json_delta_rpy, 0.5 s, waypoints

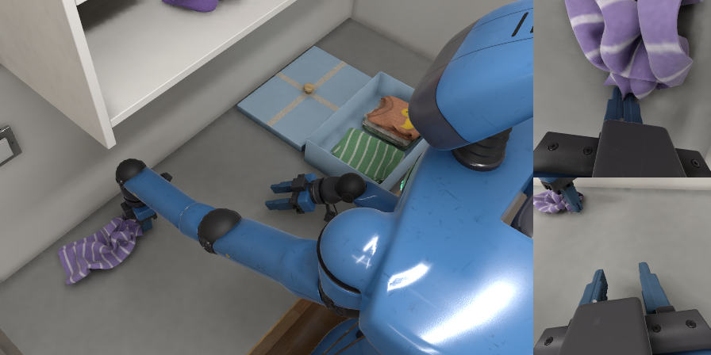R 467 -64 88, 79 36 -50, 42 -91 0, 45. L 706 192 14, 0 0 -100, 95 -31 0, 4. Base. Camera -82 649 1333, 39 -48 -79, -77 -64 1

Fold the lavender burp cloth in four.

{"right": {"position": {"x": 0.3, "y": 0.0, "z": 8.0}}, "left": {"position": {"x": 0.8, "y": 0.3, "z": 8.9}, "rotation": {"roll": 0.0, "pitch": -0.1, "yaw": 0.0}, "grip": 0.06}, "base": {"forward": 0.0, "left": -0.1, "turn_left": 0.0}}
